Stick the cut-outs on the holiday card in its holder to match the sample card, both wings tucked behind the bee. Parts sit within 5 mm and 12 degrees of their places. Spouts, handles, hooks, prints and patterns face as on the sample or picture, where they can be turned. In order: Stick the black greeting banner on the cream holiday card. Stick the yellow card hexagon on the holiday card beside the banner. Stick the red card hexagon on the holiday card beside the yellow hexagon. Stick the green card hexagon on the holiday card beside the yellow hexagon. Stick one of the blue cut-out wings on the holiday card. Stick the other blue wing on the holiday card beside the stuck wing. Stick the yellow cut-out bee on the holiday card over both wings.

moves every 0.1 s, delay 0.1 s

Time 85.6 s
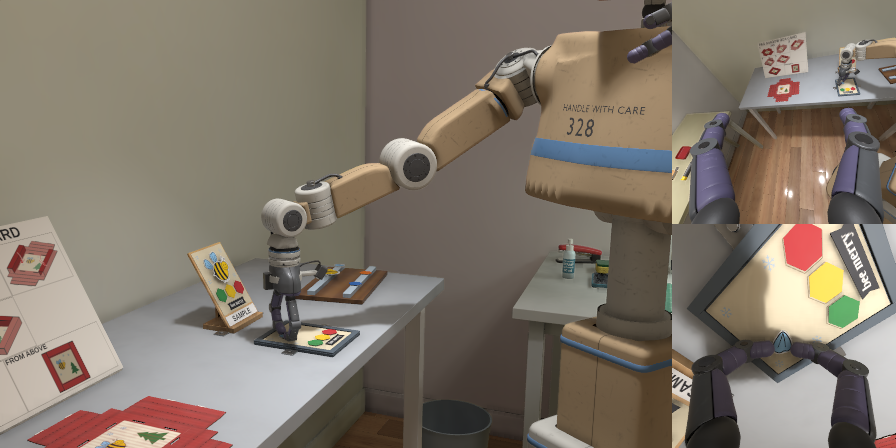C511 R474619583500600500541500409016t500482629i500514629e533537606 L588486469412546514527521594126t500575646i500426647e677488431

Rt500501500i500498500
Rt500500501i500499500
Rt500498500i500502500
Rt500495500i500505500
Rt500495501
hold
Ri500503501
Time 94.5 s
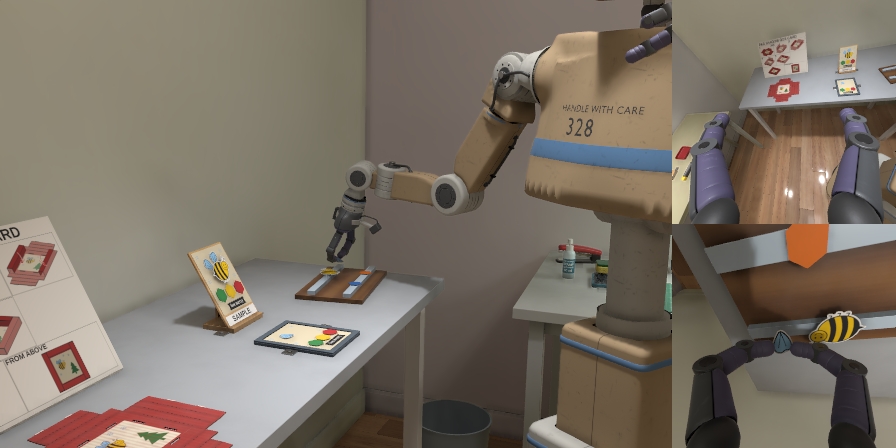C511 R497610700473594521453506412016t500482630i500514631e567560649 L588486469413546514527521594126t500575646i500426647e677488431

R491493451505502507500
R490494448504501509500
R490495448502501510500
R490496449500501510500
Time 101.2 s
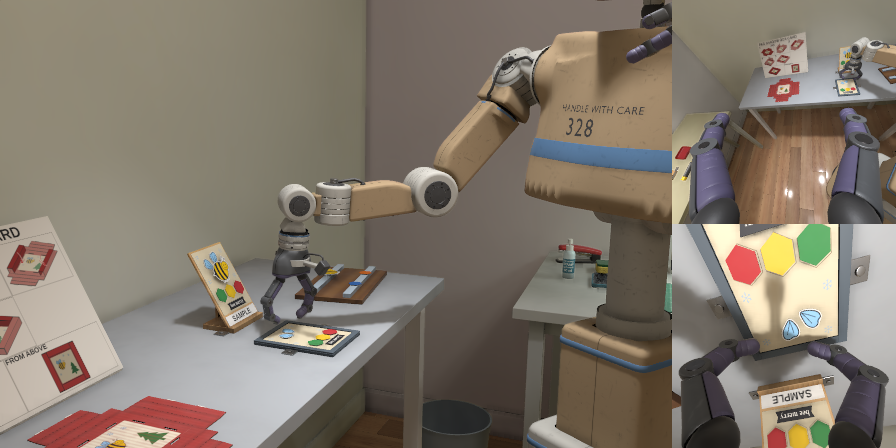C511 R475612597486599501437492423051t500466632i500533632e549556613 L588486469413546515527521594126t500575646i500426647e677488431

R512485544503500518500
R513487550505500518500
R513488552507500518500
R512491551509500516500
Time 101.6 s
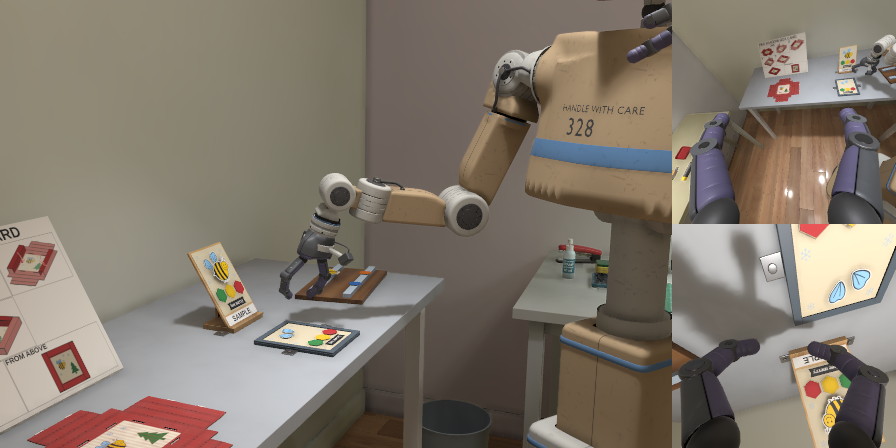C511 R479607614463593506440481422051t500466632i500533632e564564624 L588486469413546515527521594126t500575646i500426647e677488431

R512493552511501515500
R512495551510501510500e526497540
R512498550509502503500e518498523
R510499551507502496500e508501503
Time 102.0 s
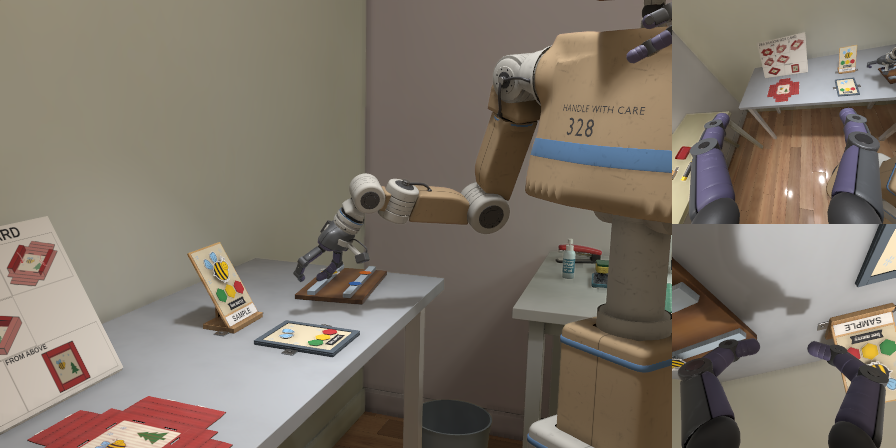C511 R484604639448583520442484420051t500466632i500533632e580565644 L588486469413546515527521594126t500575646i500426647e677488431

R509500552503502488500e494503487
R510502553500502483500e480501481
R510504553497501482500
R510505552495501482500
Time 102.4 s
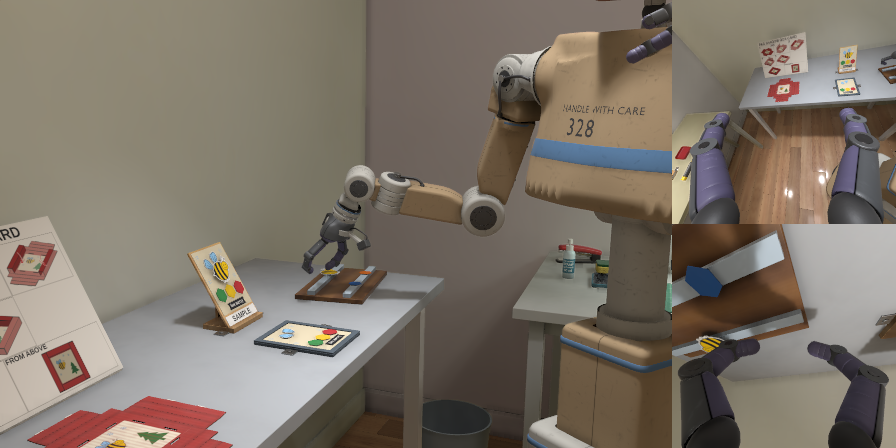C511 R488605660464591522439495421051t500466632i500533632e577566638 L588486469413546514527521594126t500575646i500426647e677488431

R510505551493501482500
R509505548491500483500
R508505540490500484500
R506504529491500487500
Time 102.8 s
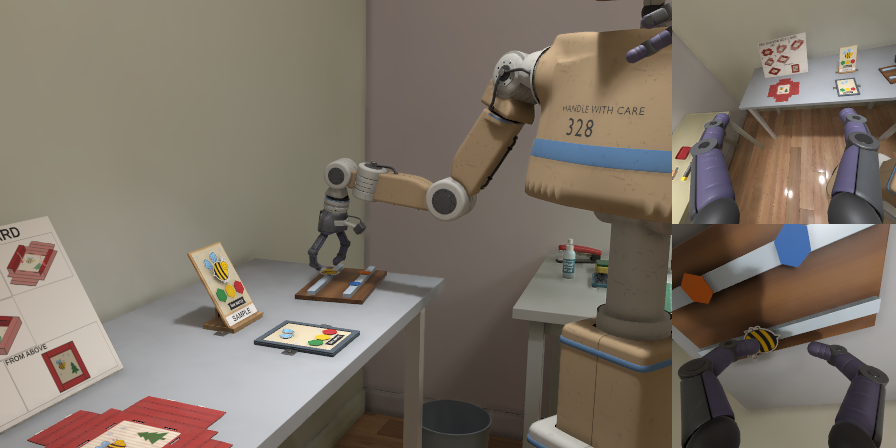C511 R493609680488599510439501421051t500466632i500533632e561560641 L588486469412546514527521594126t500575646i500426647e677488431

R504503519492500491500
R503502509495500495500
R502500504
hold
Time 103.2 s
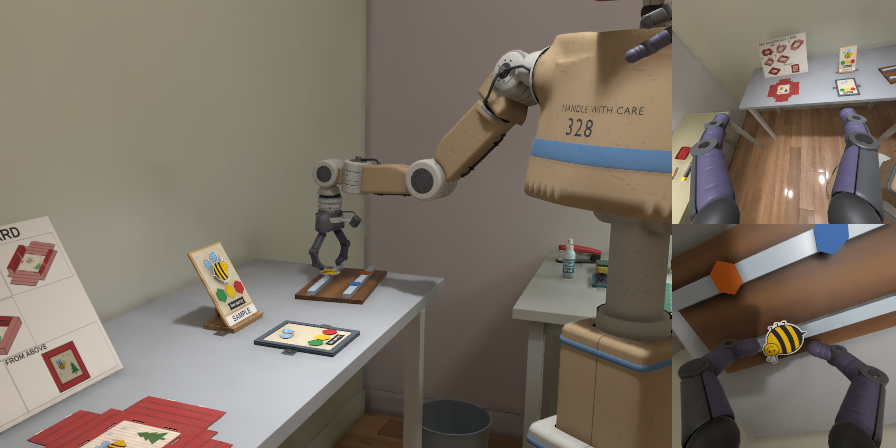C511 R494611687501600500439500421051t500466632i500533632e551550650 L588486469413546514527521594126t500575646i500426647e677488431

hold
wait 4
R501498499
hold
hold
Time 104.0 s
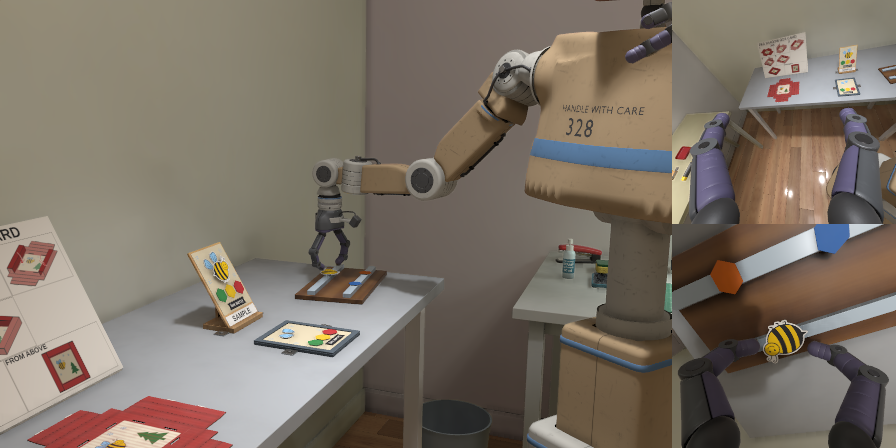C511 R494611687500600500439500421051t500466632i500533632e551550650 L588486469413546514527521594126t500575646i500426647e677488431

hold
R500503499
R499508499
R500508500
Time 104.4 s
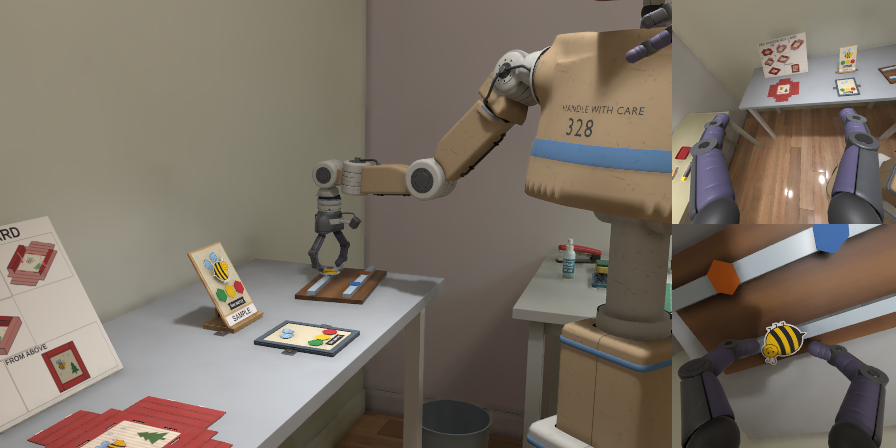C511 R494612687500600500439500421051t500466632i500533632e551550650 L588486469413546514527521594126t500575646i500426647e677488431

R501506500
hold
hold
hold
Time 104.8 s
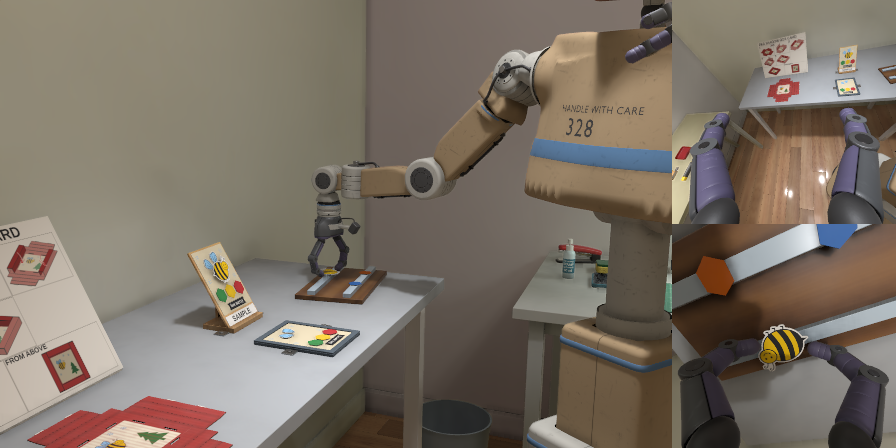C511 R494614687500600500439500421051t500466632i500533632e551550650 L588486469413546514527521594126t500575646i500426647e677488431

Rt500505498i500495498
hold
hold
Rt500497501i500495500
Ri500495500
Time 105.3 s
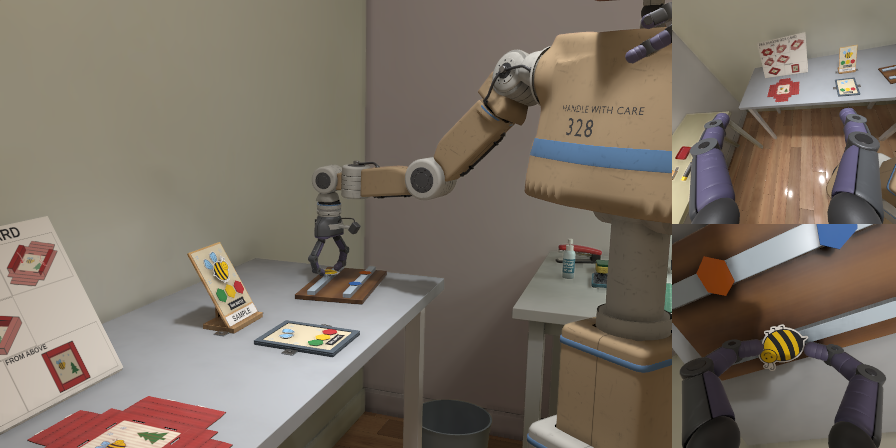C511 R494614687500600500439500421043t500470630i500529630e551550650 L588486469413546514527521594126t500575646i500426647e677488431

Ri500495500
Rt500501500i500499499
Ri500499499
Rt500501499i500498499
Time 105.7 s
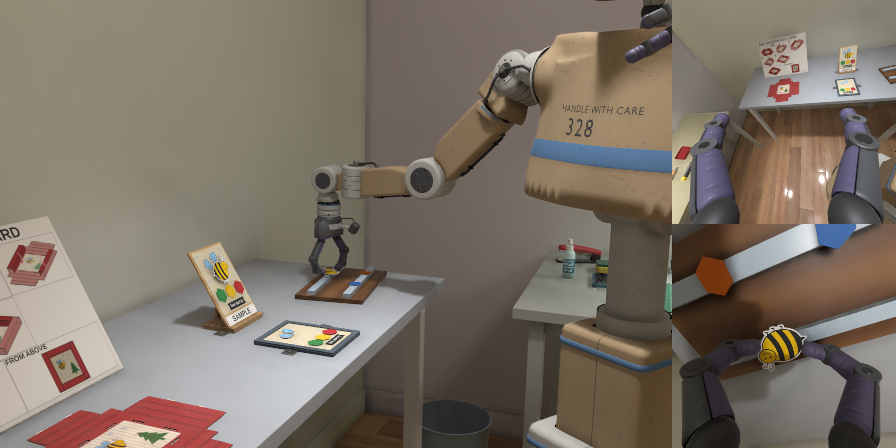C511 R494614686500600500439500421043t500467631i500527631e551550650 L588486469413546514527521594126t500575646i500426647e677488431

Rt500501498
Rt500501499
hold
hold
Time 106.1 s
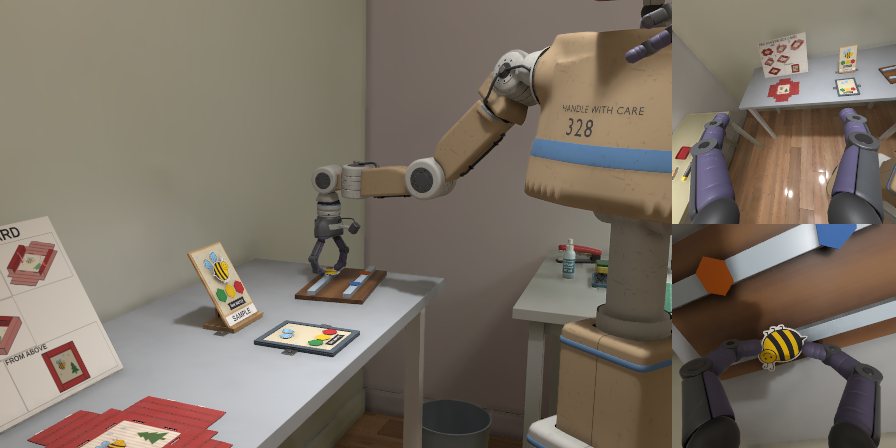C511 R494614686500600500439500421042t500468630i500527631e551550650 L588486469413546514527521594126t500575646i500426647e677488431

hold
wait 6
R501498500
hold
hold
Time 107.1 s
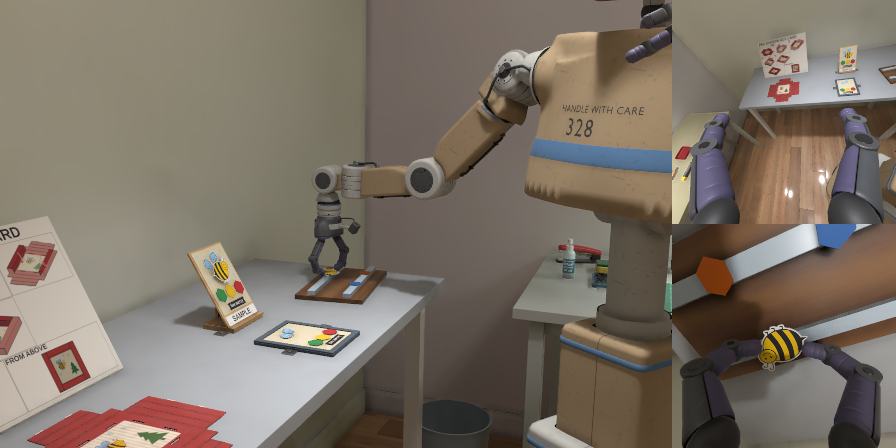C511 R494614686500600500439500421042t500468630i500527631e551550650 L588486469413546514527521594126t500575646i500426647e677488431

hold
R501498500503500504500
R501497500506500508500
R502497500507500509500
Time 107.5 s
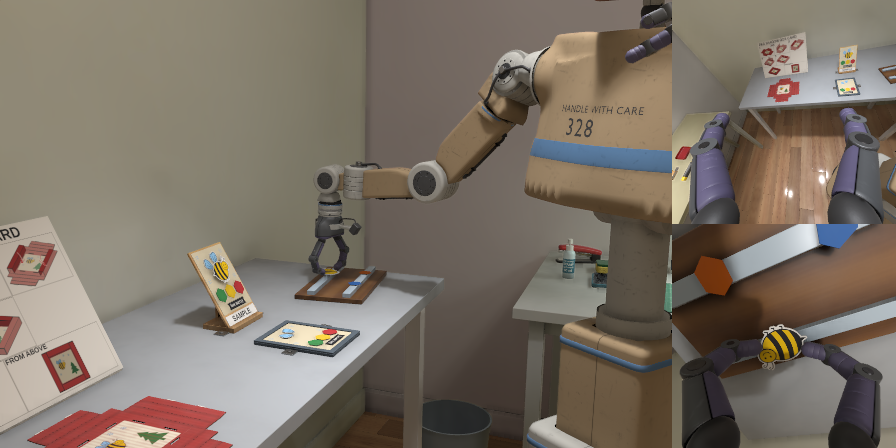C511 R493614687496600503439500421042t500468630i500526631e552552649 L588486469413546514527521594126t500575646i500426647e677488431

R502497499507500509500
R502496499506500509500
R502495499506500508500
R502493500505500506500
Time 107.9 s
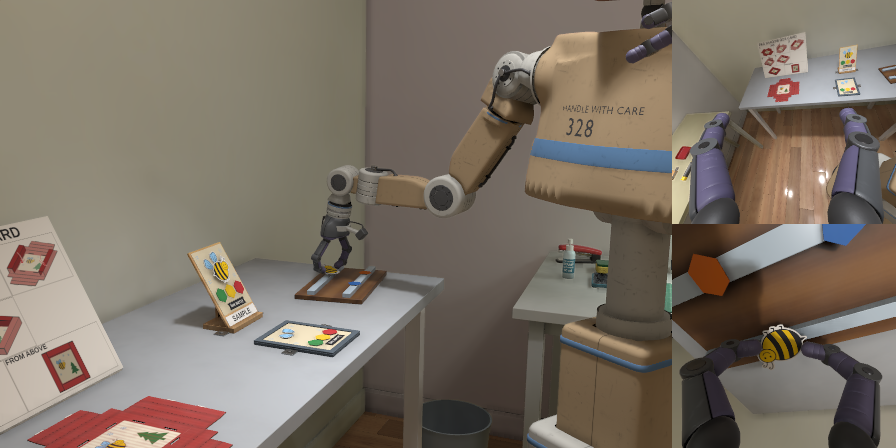C511 R494613687483598513439500421042t500468630i500526631e560559645 L588486469413546514527521594126t500575646i500426647e677488431

R501492500503500504500
R501494500
hold
hold
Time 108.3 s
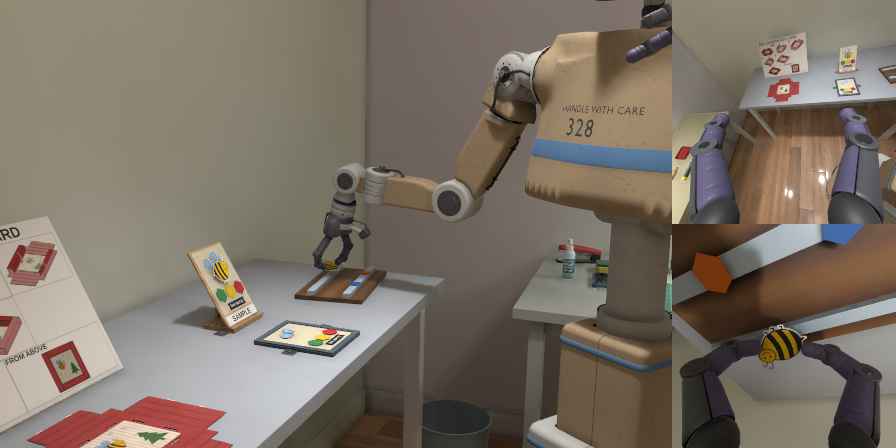C511 R494611687479596517439500421042t500468630i500526631e564561643 L588486469413546514527521594126t500575646i500426647e677488431

hold
hold
R501496496502500502500
R500494489503501503500
R499492479504502505500
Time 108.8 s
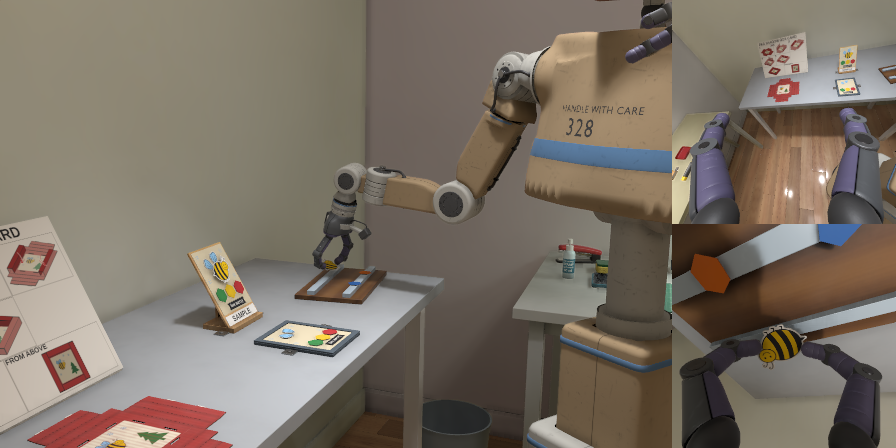C511 R493610685477595519438501421042t500468630i500526631e566562642 L588486469413546514527521594126t500575646i500426647e677488431

R498492469505502507500
R497492459505501509500
R496493453503500510500
R495494449501500511500
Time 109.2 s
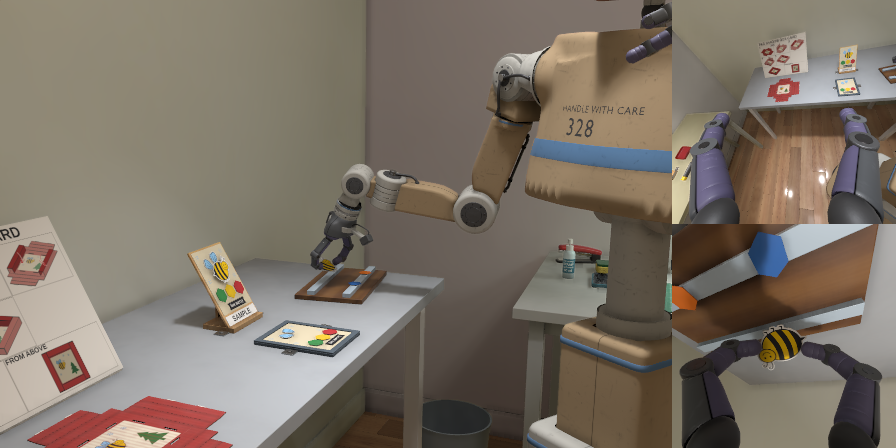C511 R492607670467591526437500422042t500468630i500526631e574565640 L588486469413546514527521594126t500575646i500426647e677488431

R495494447499500512500
R496495447497499513500
R495496448495499512500
R495498448493499508500
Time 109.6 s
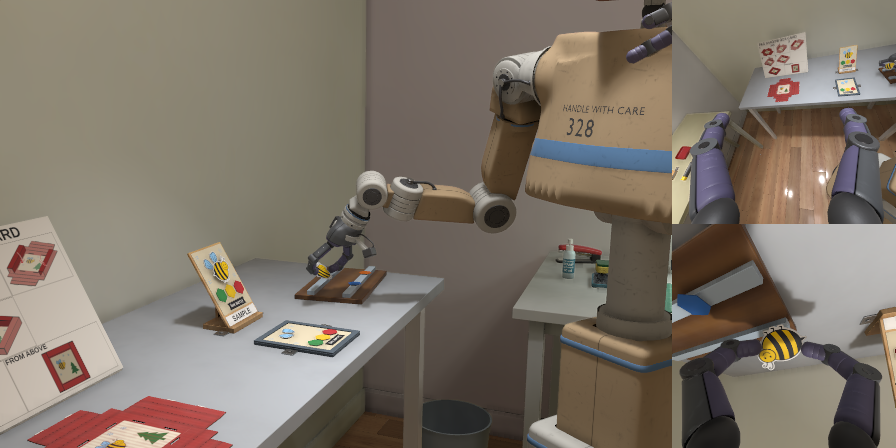C511 R489604644450583524438485423042t500468630i500526631e583565647 L588486469413546514527521594126t500575646i500426647e677488431

R494499449491499503500
R493500450489499497500
R492502447488499490500
R492503447489499486500
